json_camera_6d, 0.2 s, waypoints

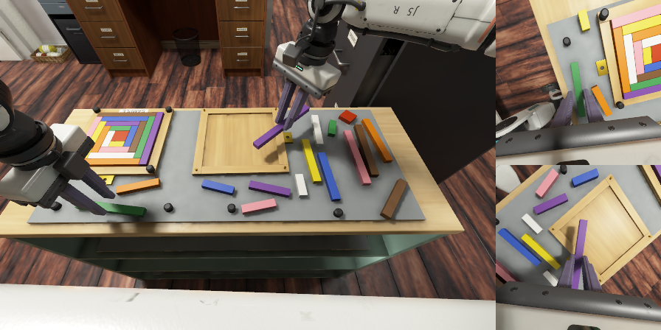R 92 -111 539, -16 57 80, -66 -66 34, 18. L -306 79 447, 0 57 82, 12 -81 57, 27. Base. Head 2 55. Camera 460, 0 -58 -82
{"right": {"position": [0.092, -0.111, 0.539], "rotation": [-0.730, 0.480, -0.487, -0.665, -0.663, 0.344], "gripper": 0.018}, "left": {"position": [-0.306, 0.079, 0.447], "rotation": [-0.993, -0.096, 0.072, 0.120, -0.813, 0.570], "gripper": 0.027}, "base": [0.000, 0.000, 0.000], "head": [0.029, 0.958]}

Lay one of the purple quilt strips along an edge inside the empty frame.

{"right": {"position": [0.063, -0.130, 0.552], "rotation": [-0.825, 0.379, -0.419, -0.540, -0.747, 0.388], "gripper": 0.000}, "left": {"position": [-0.307, 0.079, 0.448], "rotation": [-0.993, -0.096, 0.073, 0.120, -0.813, 0.570], "gripper": 0.027}, "base": [0.000, 0.000, 0.000], "head": [0.030, 0.958]}
